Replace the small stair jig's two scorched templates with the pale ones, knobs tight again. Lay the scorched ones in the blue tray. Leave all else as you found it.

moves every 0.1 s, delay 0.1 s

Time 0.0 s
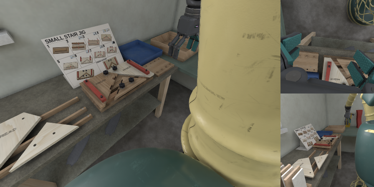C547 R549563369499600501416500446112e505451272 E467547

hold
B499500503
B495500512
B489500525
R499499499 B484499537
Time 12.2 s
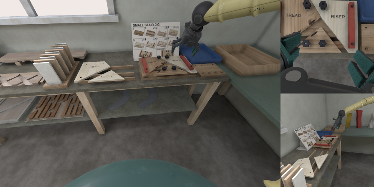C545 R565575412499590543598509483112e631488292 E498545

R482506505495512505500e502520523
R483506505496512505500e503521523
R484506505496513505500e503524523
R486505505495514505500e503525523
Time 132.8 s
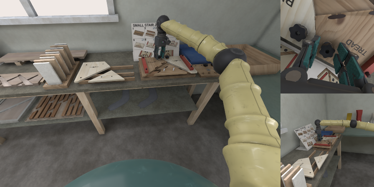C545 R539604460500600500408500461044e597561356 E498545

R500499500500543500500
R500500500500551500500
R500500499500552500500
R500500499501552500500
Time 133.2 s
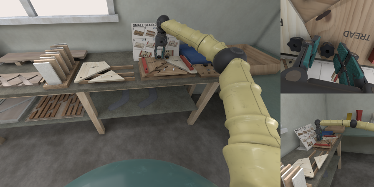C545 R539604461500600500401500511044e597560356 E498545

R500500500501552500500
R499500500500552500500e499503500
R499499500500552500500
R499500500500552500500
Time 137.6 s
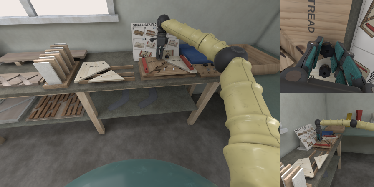C545 R539603461500600500499500600029e597559355 E498545

R499500499499448499500
R499500499499448500500
R499500499499448499500
R500500499499448499500e499504500
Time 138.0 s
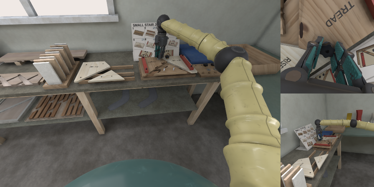C545 R539603460499600500429499570029e597559355 E498545

R500500499499448499500
R500500500499448499500
R499501500499448499500
R499500499500458500500
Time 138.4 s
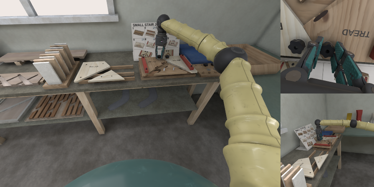C545 R539603461500600500400500500029e597560356 E498545

R500499499500479500500
R500498500
hold
R499498500500500500500
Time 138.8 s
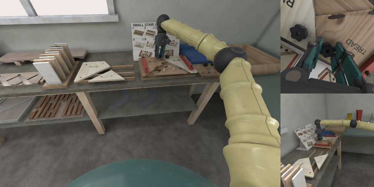C545 R539602460500600500407500462029e597560355 E498545

hold
hold
R500491499500502500500
R501483499500504500500
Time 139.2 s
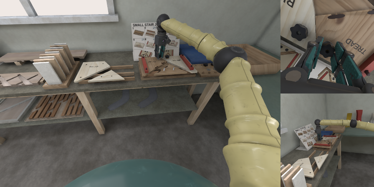C545 R539602460500600500407500463029e596560356 E498545

R507481498500505500500
R515485497500507500500
R531491495500508500500
R543497492500508500500
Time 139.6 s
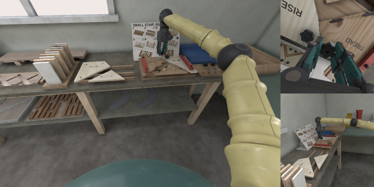C545 R544595459500600500404500471029e598556354 E498545

R550499491500508500500e537505485
R551500491499508500500
R550500490499508500500
R550499490500508500500
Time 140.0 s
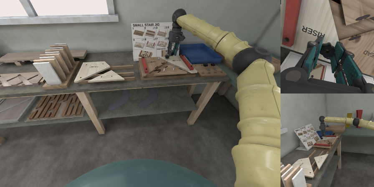C545 R566595455500600500401500483029e613557348 E498545

R550499490500508500500
R550499490500508500500
R550500490500508500500
R551499490499508500500
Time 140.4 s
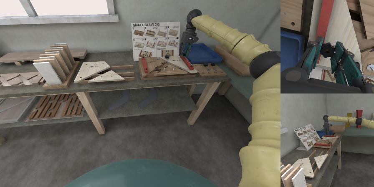C545 R587595451500600500400500495029e627558340 E498545

R550500491499508499500e522504483
R547502491500508499500e521505485
R539508492500508499500e518506486
R531513494500508500500
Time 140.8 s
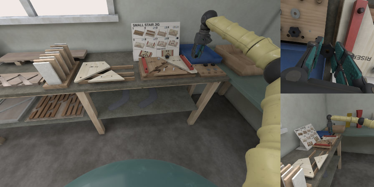C545 R609596447500600500400500507029e637559333 E498545

R521519496500508500500
R514523497500508499500
R507526498500508499500
R503525499500508500500
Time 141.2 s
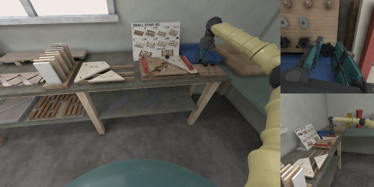C545 R617605445500600500402500519029e642562329 E498545

R501519499500506500500
R500513499501504500500
R498507500
R499504500500501500515
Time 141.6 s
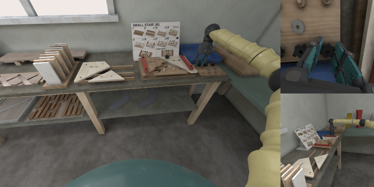C545 R618613445500600500404500527029e643566328 E498545

R499501500500500500512
R499500499500500500500
hold
hold
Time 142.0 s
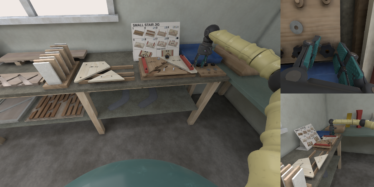C545 R618614445500600500404500528042e643566328 E498545

hold
R499493500500504500500
R499486500500509500500
R499480500500513500500
R498478500500516500500
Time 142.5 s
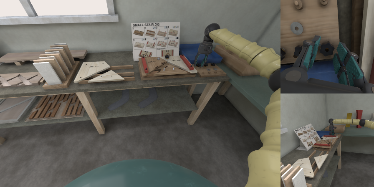C545 R617611445500600500406500534042e643565328 E498545

R497480501500518500500
R495482501500519499500
R494483501500519499500e496497502
R492485501500519500500e495496504
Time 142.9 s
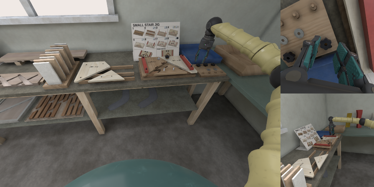C545 R616603446500600500418500557042e641561329 E498545

R488487502500519500500e494494503
R483487503500518500503e492494505
R475489504500518500500e489496508
R469492505500518500500
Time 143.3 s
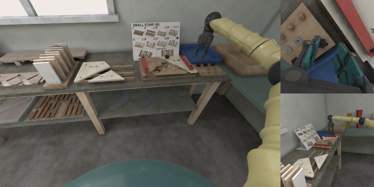C545 R611597446500600500437500578042e639559331 E498545

R463496507500518500495
R459498507501518500494
R458499507501519500500
R458499507500519500500
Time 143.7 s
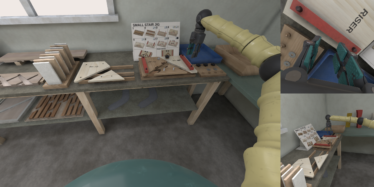C545 R596595449500600500461500592038e632557336 E498545

R458499508500518500500
R458499508500518500500
R459499507500518500500e477500513
R459500507500518500503e475502515
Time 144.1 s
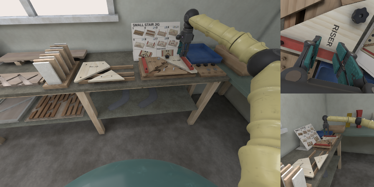C545 R579594453500600500488500599039e622556342 E498545

R459500507501519500500
R458500507501519500494
R459499507500518500500
R460500507500518500500
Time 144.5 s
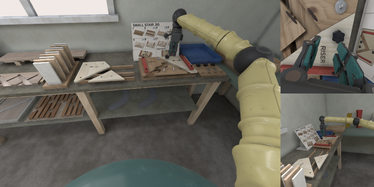C545 R561595456500600500517500599042e612556349 E498545

R464502506501518500500
R470504505501518500500
R476507504501518500500
R481508503500518500500
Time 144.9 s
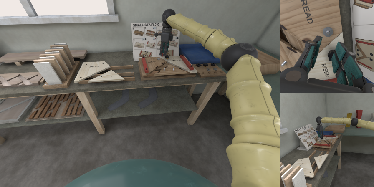C545 R546596459500600500543500590035e600555354 E498545

R488507502500515500500
R492505501500510500500
R496503500500505500500
hold
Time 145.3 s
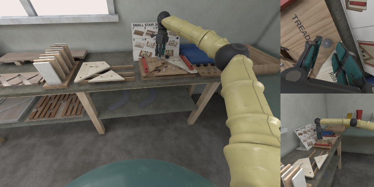C545 R540599460500600499562500579035e596556355 E498545

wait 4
R500500500
hold
hold
hold
R500508499
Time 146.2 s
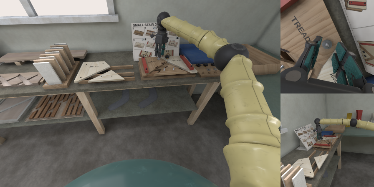C545 R539599460500600499563500578035e596557355 E498545

R500516499
R500518499
R500513500501500500492
R500507499
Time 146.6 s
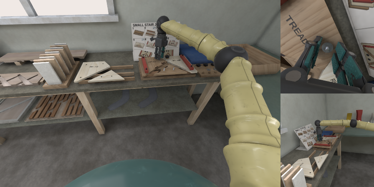C545 R539605460500600499563500578035e597559355 E498545

R499504499
R499502500
R499502500500500500494
hold
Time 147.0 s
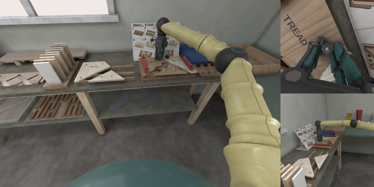C545 R539607460500600500563500578025e598560355 E498545

R500502500500500500495
hold
hold
R500493500500503499500
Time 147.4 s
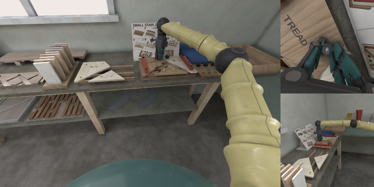C545 R539607460500600500563500578023e598560355 E498545

R500484500500505499500
R501476499500507500500e498493500
R504475497500509500500
R513481495500510500500
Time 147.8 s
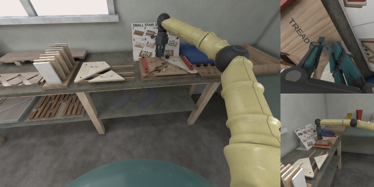C545 R540600460500600500569500572023e597558355 E498545

R523486493500510500500
R536493488500510500500
R546497485499510500500
R551499483499510501500
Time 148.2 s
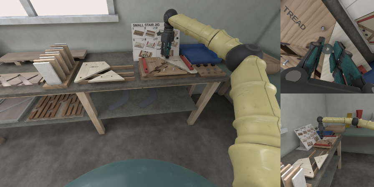C545 R552595456501600501579499561023e606555351 E498545

R551499483500510501500
R551500482500510500500
R551500482499511500500
R550500483499511500500e534504477
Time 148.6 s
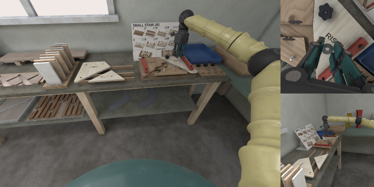C545 R574595448500600501588500548023e624556342 E498545

R550499483499510500500e532505477
R551499482500510499500e531504477
R550500482500510499500
R549501483500510500500
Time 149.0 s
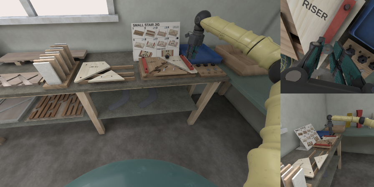C545 R596595440500600501594500533023e638557331 E498545

R546503484499510500500
R539509487499510500500
R529515490500510500500
R520520493500510499500
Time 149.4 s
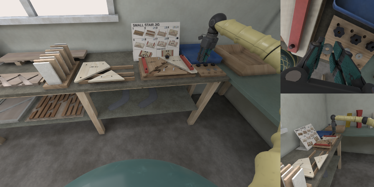C545 R615598434499600500598501519023e649558321 E498545

R514524495500510499500
R507527497500510500500
R503527498500510500500e504514498
R501521499500508500500
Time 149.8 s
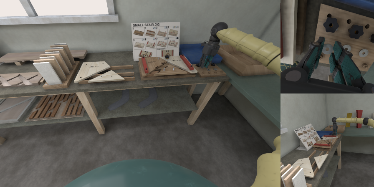C545 R620609432500600500600500503023e653562317 E498545

R500515499500505500500
R500508499501503500500
R499504499501501500514
R499501500500500500511
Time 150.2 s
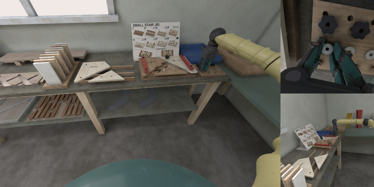C545 R621615432500600500600500496023e654566316 E498545

hold
hold
hold
hold
R499490500
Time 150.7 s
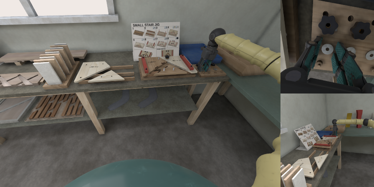C545 R621615432500600500600500496034e654566316 E498545

R499480500
R498474499500499500500
R496474500500498500500
R493476500
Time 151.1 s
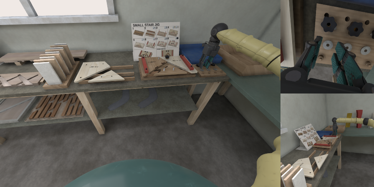C545 R620607432500600500600500497034e654563317 E498545

R490478500500499500500
R486480500500498500500
R480483501500498499505
R468487501
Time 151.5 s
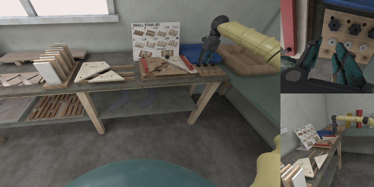C545 R615598432500600500600500500034e652559318 E498545

R457490501500499500503e487496513
R449494501e484498516
R445498502500498500500e481500519
R443499501
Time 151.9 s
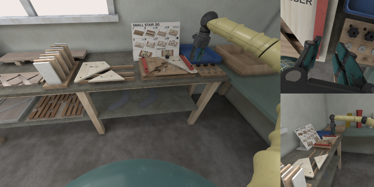C545 R596595433500600500600500501038e646557323 E498545

R444500501500499501504
R444499501500499501500
R444500501500498500503
R443499501
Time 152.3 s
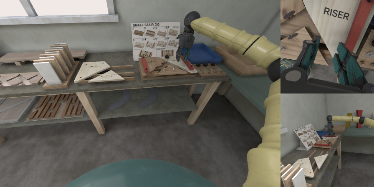C545 R572595433500600500600500504043e637556332 E498545

R443499501500499500500e471500521
R444499501500498501500
R444501502500498501504
R444500501
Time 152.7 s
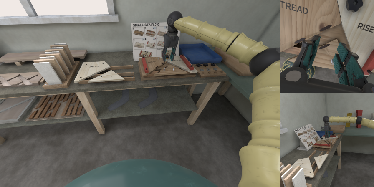C545 R548595434500600500600500506046e625555341 E498545

R444499501500499500500
R446499501500498500500e464499518
R448500501e465501516
R455502501501499500500
